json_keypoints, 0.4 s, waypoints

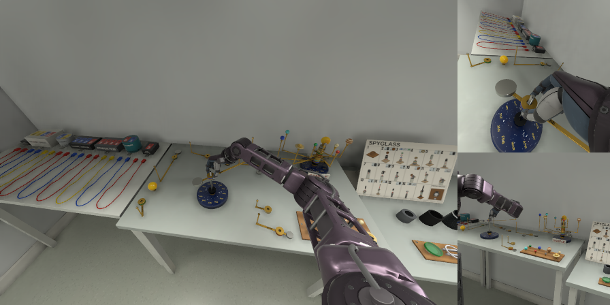R 586 -138 145, -12 36 -93, 95 31 0, 17, tips 14 18 105, 14 56 105, 5 38 53, -9 36 47, -18 35 43. Base. Camera 131 -35 636, 72 -29 -63, -38 -93 0
{"arm": {"points": [599.9, -180.8, 256.1, 568.3, -143.8, 144.9, 603.0, -132.3, 144.9], "thumb": [14.0, 17.7, 104.5], "index": [13.5, 55.8, 105.4], "middle": [5.5, 37.9, 52.8], "ring": [-8.7, 36.2, 47.2], "little": [-18.1, 34.6, 42.9]}, "base": [0.0, 0.0, 0.000]}

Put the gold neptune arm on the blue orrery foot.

{"arm": {"points": [599.3, -180.0, 186.7, 575.2, -140.6, 75.4, 595.2, -134.0, 75.4], "thumb": [15.8, 34.6, 100.5], "index": [15.2, 39.0, 100.1], "middle": [5.5, 37.9, 52.7], "ring": [-9.1, 35.7, 46.8], "little": [-17.7, 34.7, 43.0]}, "base": [-0.1, -0.1, 0.000]}
